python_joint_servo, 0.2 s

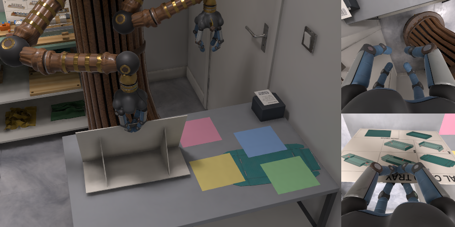R joints 89 64 -102 121 62 -94 22, 488 -440 252, -1 1 -100, 98 21 -1, 6, tips 0 -15 176, 12 -4 174, -1 10 179, -10 0 179. L joints 82 -46 -67 147 -47 -116 42, 357 192 280, 0 0 -100, 0 -100 0, 55, tips 0 37 179, 37 0 179, 0 -37 179, -37 0 179. Torso joints 516. Base. Camera 1413 -1260 1296, -52 58 -62, 75 66 -1
right.servo_j([1.557, 1.122, -1.786, 2.114, 1.090, -1.637, 0.385])
right.gripper.move(0.006)
right.move_thumb(0.000, -0.015, 0.176)
right.move_index(0.012, -0.004, 0.174)
right.move_middle(-0.001, 0.010, 0.179)
right.move_ring(-0.010, 0.000, 0.179)
left.servo_j([1.429, -0.798, -1.171, 2.561, -0.819, -2.017, 0.736])
left.gripper.move(0.055)
left.move_thumb(0.000, 0.037, 0.179)
left.move_index(0.037, 0.000, 0.179)
left.move_middle(0.000, -0.037, 0.179)
left.move_ring(-0.037, 0.000, 0.179)
torso.move(0.516)
base.move(0.000, 0.000, 0.000)

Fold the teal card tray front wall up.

right.servo_j([1.563, 1.131, -1.778, 2.088, 1.088, -1.621, 0.348])
right.gripper.move(0.000)
right.move_thumb(-0.002, 0.002, 0.164)
right.move_index(-0.001, 0.016, 0.165)
right.move_middle(-0.005, -0.030, 0.145)
right.move_ring(0.029, -0.004, 0.146)
left.gripper.move(0.054)
